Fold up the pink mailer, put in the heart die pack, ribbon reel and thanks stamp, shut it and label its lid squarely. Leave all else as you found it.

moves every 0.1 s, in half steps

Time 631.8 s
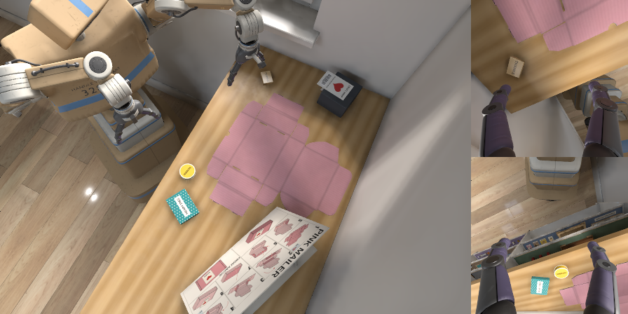C569 R419755375500600500579500562126t500426646i500574647e361682371 L510754431500600500421500438126t500575646i500426647e453680442

R496498501 L496496501
R496492501e508502497 L496492501e507502495
R496478501e513496492 L496478501e509498484
R496462503e515484491 L498460500e513490479
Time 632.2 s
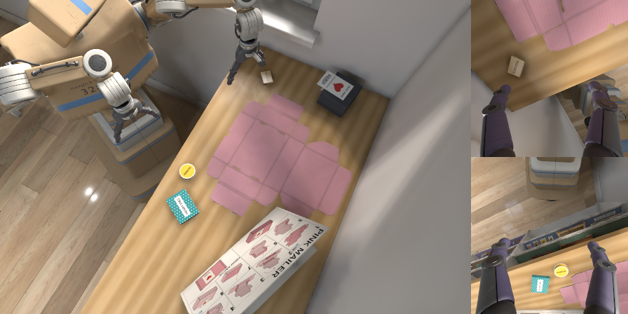C569 R419753375500600500579500562126t500426646i500574647e362681370 L509753431500600500421500438126t500575646i500426647e454679441

R496450503e515476495 L496448501e515480483
R496442501e515468503 L496440503e513468496
R496444501e510462508 L496442503e509460505
R496452501e506460509 L496450503e507458507
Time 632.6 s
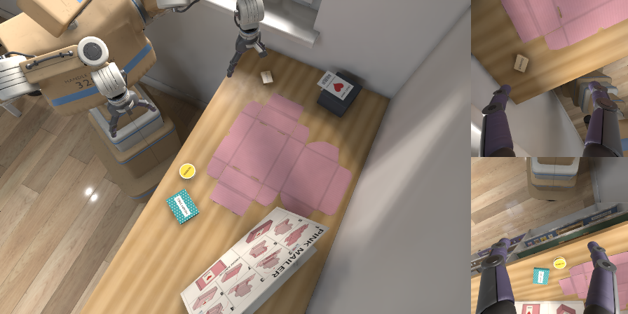C569 R419741375500600500579500562126t500426646i500574647e364674370 L509740431500600500421500438126t500575646i500426647e455673439

R498460500e505462503 L496460501e506462501
R498476500e505472495 L498478498e505472495
hold
hold
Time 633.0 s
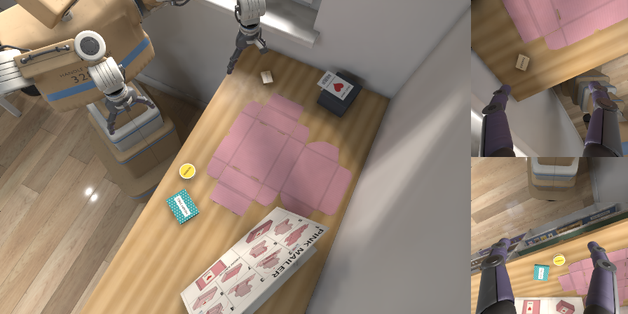C569 R419737375500600500579500562126t500426646i500574647e364668370 L510737430499600500421500438126t500575646i500426647e456666439

hold
hold
hold
R490510479497480492500t500502501i500497501e474498470 L458494479509510515500
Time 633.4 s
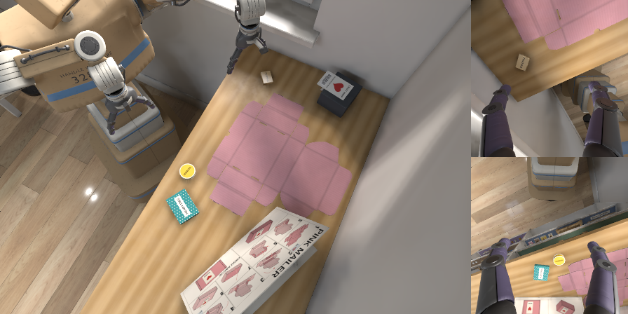C569 R419737375500600500579500562126t500426646i500574647e364668370 L510737431500600500421500438126t500575646i500426647e455667439

R484524458493458485500t500509503i500487504e447494442 L421488455517520527500
R478532447495448481500t500504500i500496500e434490436 L413478434e500474535
R479530449494448479500t500508499i500493499e435496440 L424472424500500500500e463470519
R480528453494448479500t500507498i500494498e439506442 L431472417489488486500e430476496
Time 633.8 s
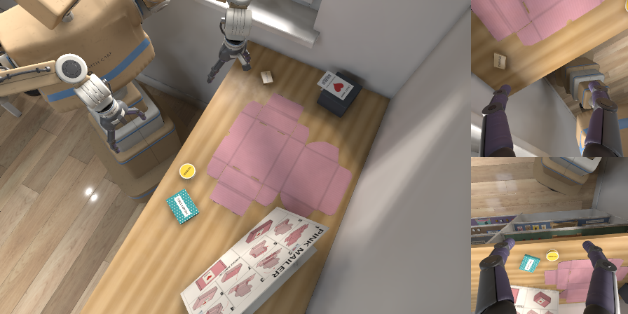C569 R416744364514599498550494586113t500435647i500564648e352666358 L493733416490599507418496444126t500575646i500426647e453662444

R481530451492448479500t500503500i500498500 L439472417486484478500e418486482
R481532449493448481500t500509502i500486502 L464482443489488484500e447496485
R483532450493450481500t500506499i500492499 L486492480
R485530450493450481500t500508498i500493498 L500498500
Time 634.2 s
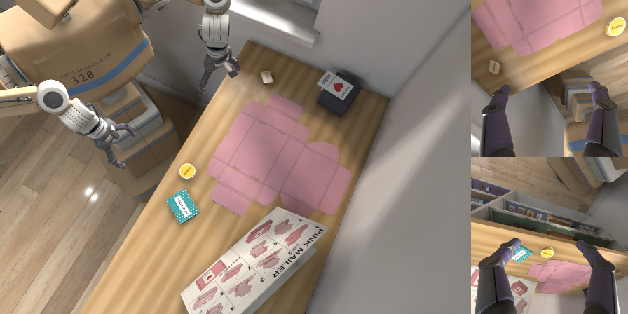C569 R413751353528596501515494599092t500444647i500553648e341670346 L487730406500600501421500438126t500575646i500426647e441660441

R485530450492448479500t500506498i500494498
R483530450492448479500t500507500i500497499
R483528452493452481500t500507500i500495500
R489516470496470489500t500501501i500491500
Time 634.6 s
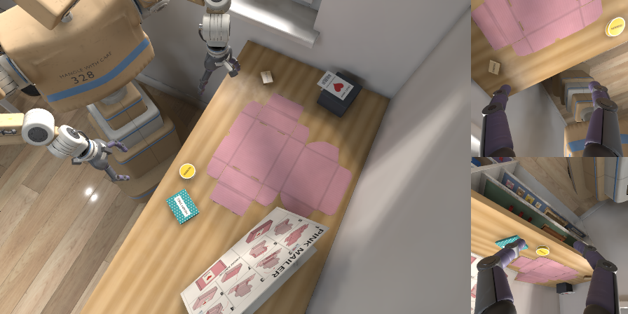C569 R410757343539591509480499598079t500452646i500548647e329678336 L487730406499600500421500438126t500575646i500426647e441660442

Rt500508500i500478498
Rt500501500i500500501
Ri500507500
Rt500498500
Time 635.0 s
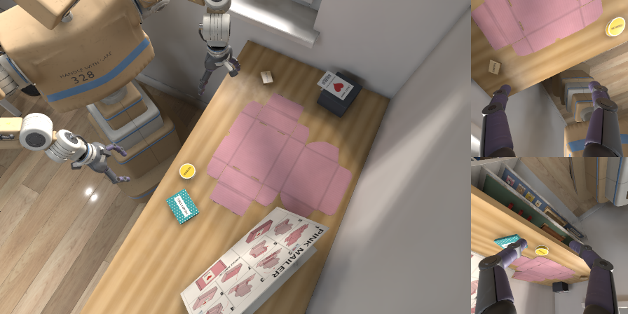C569 R410757343540591510477500597073t500454646i500543647e327680335 L487730406499600500421500438126t500575646i500426647e441660442

hold
R498496502 L498496502
R499494504
L497496505
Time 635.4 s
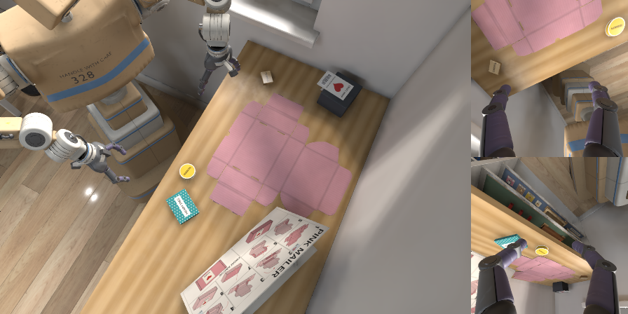C569 R410757343540591510478500597076t500453646i500546646e327679335 L487730406499600501421500438126t500575646i500426647e441659442

hold
hold
hold
B501499504
B504495515
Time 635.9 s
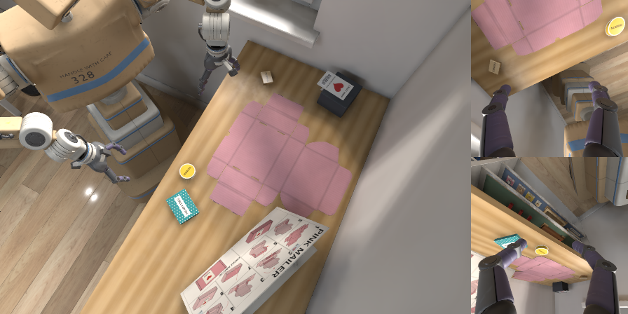C569 R411757343540591510477500597076t500453646i500546646e328679335 L487730407499600500422500438126t500575646i500426647e441659442

B509490530
B515486546
B519482559
B522480568
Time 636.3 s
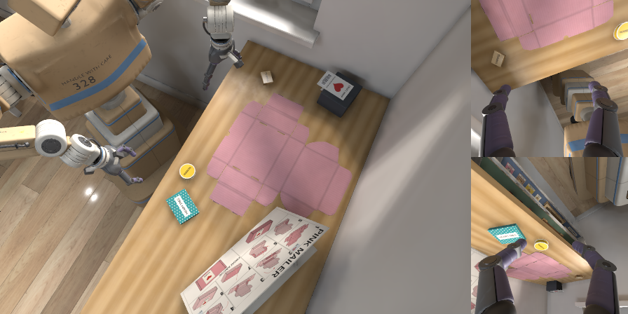C569 R422757341538591514466500594076t500453646i500546646e341679323 L490730414499600500430500429126t500575646i500426647e441660443

B523479572
B523478574
B522479570
L498498502 B519481561
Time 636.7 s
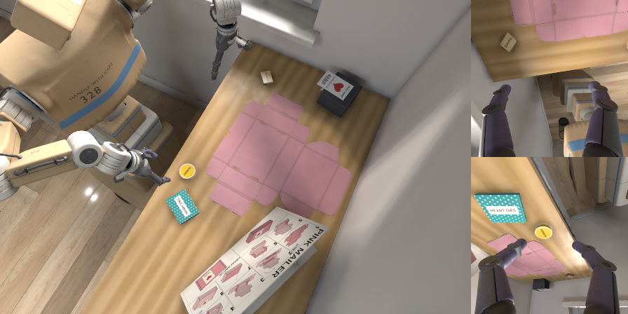C569 R439757341535591521449499586076t500453646i500546646e366679308 L493730425499600500444500417126t500575646i500426647e439659445

B516484551
B511489537
B506495519
hold
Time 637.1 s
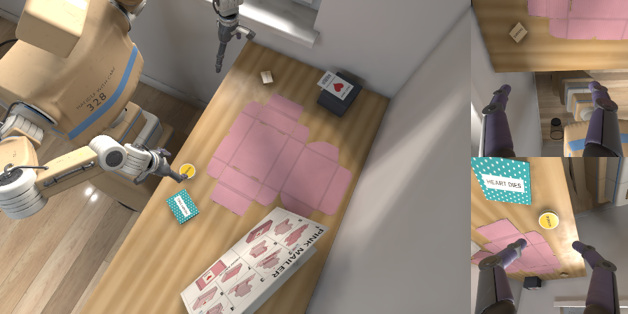C569 R452757343532591526438499578076t500453646i500546646e380679301 L494730433499600500456500410126t500575646i500426647e437659446

hold
hold
hold
hold
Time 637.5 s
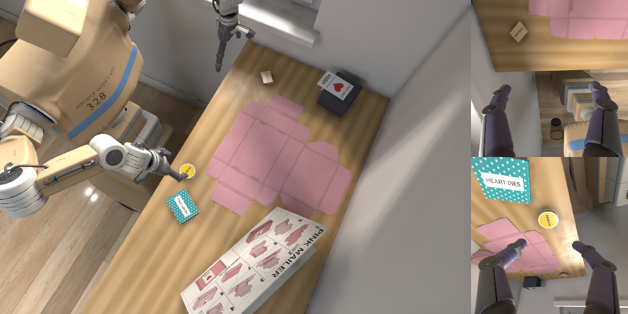C569 R452757343532591526438500579076t500453646i500546646e380679301 L494730433499600500455500410126t500575646i500426647e438659446

hold
hold
R507534503
R513564506
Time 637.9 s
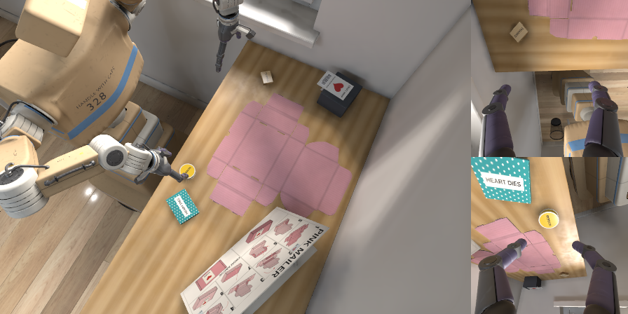C569 R452757343532591526438500579076t500453646i500546646e382680301 L494730433499600500455500410126t500575646i500426647e438659446

R509554505498500500500
R503520504
hold
hold
